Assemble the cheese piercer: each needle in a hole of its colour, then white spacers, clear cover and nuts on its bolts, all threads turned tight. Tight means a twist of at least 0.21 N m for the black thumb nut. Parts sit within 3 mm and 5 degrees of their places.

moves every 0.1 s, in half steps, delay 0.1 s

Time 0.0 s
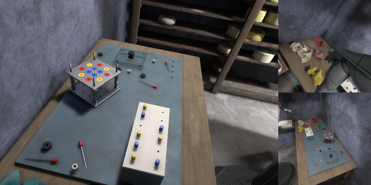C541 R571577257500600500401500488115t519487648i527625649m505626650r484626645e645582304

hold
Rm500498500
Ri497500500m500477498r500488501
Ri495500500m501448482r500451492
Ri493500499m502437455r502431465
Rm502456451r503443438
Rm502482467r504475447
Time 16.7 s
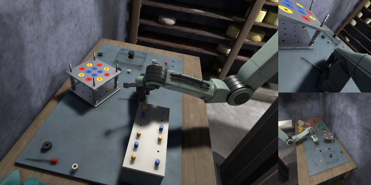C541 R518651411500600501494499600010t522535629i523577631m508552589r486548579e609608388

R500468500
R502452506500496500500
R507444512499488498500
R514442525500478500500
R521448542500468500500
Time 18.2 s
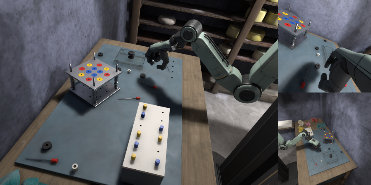C541 R538627450500600500427500569010t522535629i523577631m508552589r486548580e629613398

R536504568501470502500
R536506568500468500500
R535506569500468500500
R535508569502468499500
R536512568502466499500
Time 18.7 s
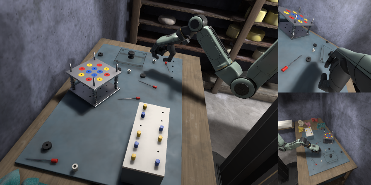C541 R547628469499600500410500544010t522535629i523577631m508552589r486548580e630612405

R536512571500466500500
R536514571500464500500
R535516566500464500500
R533518560502464499500
R528520554502464499500
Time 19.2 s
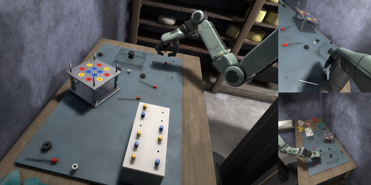C541 R557633488499600500401500511010t522535629i523577631m508552589r486548580e627609419

R520520540500468500500
R514518525500474500500
R506512511502486499500
R501504502502496499500
R499500498
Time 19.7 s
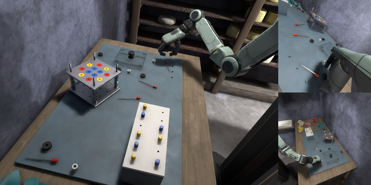C541 R561637496500600500401500487010t522535629i523577631m508552589r486548580e626605430

hold
Ri500501500
R500512500
R502528499500502500500
R503538498
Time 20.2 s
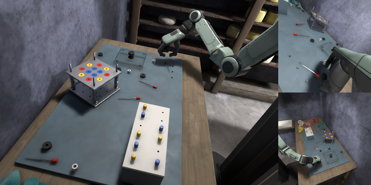C541 R561639496500600500401500487011t522535629i523578631m508552589r486548580e626605430

R503542498500502500500
R502538499
R500534500
R500526500
R500518500
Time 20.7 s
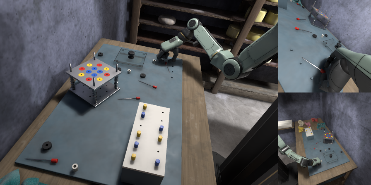C541 R561650496500600500401500489011t522535629i523578631m508552589r486548580e627606428

R500508500
hold
hold
Rt500503500i500497500
Rt501505500i501494500
hold
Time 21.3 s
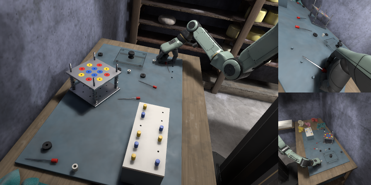C541 R561651496500600500401500489010t522536629i523577631m508552589r486548580e627606427

Ri500494500
Rt500501500i500495500
Rt500501500i501495500
Rt500503500i500499500
Rt500500499i500498499
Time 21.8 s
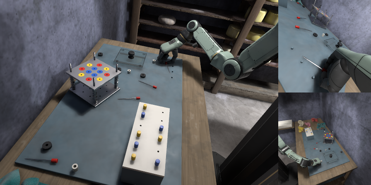C541 R561651496500600500401500489001t522540629i524569631m508552589r486548580e627606427

Rt500502498i500497498m500500497r500500497
Ri501496498m500500496r500500496
R500498500t501504498i501496498m500500496
R500488500m500500496r500500497
R500478500m500500496r500500497
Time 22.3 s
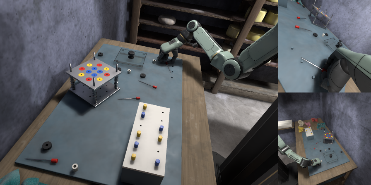C541 R561651496500600500401500489000t522540628i525568631m508552585r486548576e627606427

R500474500t500504499m500500496r500500497
R500476500500504500500m500500496r500501497
R500480500500514500500
R499484498500524500500m500501498r500501498
R499486498500532500500
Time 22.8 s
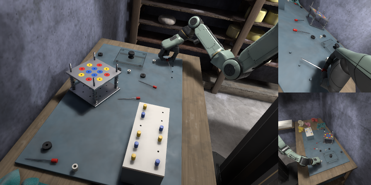C541 R562645496500600500400500494000t522541628i525568631m508552579r486549571e627606427

R499490498500536500500t501503499m500501499r500501498
R499492498500536500500
R499492498500536500500
R499494498500538500500
R499496498500536500500
